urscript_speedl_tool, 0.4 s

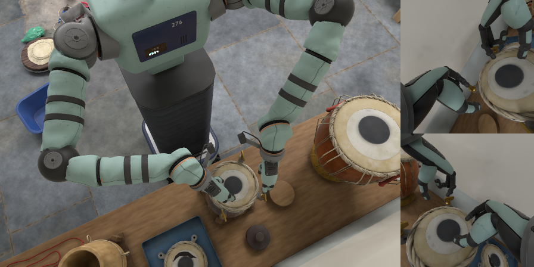R 77 824 144, 34 91 25, 58 0 -82, 26, tips 13 13 105, 12 65 105, 6 37 62. L 181 819 166, 0 100 0, -9 0 100, 26, tips 12 -13 104, 13 -66 105, 6 -37 62. Base. Camera 1851, 0 93 36, 100 0 0

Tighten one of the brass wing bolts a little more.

speedl(in_tool([-0.019, -0.076, -0.017, 0.17, -0.43, -0.79]), a=5) # right
rq_move(231) # right
set_thumb([0.001, 0.029, 0.000]) # right
set_index([0.000, -0.031, 0.003]) # right
set_middle([0.000, 0.000, 0.000]) # right
speedl(in_tool([-0.008, -0.033, 0.000, -0.01, 0.04, -0.77]), a=5) # left
rq_move(217) # left
set_thumb([0.002, -0.030, -0.002]) # left
set_index([0.002, 0.027, -0.002]) # left
set_middle([0.000, 0.000, -0.003]) # left
set_base([0.000, 0.000, 0.000])
